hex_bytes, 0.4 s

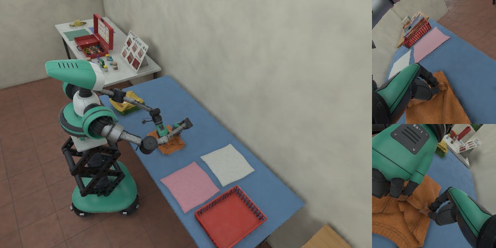R 28 1328 1234, 1 100 -2, -54 2 84, 1, tips 16 35 125, 22 51 126, 9 52 126, -13 47 122, -28 49 109. L -83 1329 1157, 2 100 -4, -59 4 81, 1, tips 15 -37 125, 22 -54 126, 5 -54 126, -13 -48 122, -27 -49 110. Base. Camera 1395, 5 70 71, 100 -7 0

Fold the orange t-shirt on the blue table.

7FE7B58A97F9808802FFF8008008008008008008008008008008008008008008007FE7BD8A6800800800FFF800800800800800800800800800800800800800800800800800800
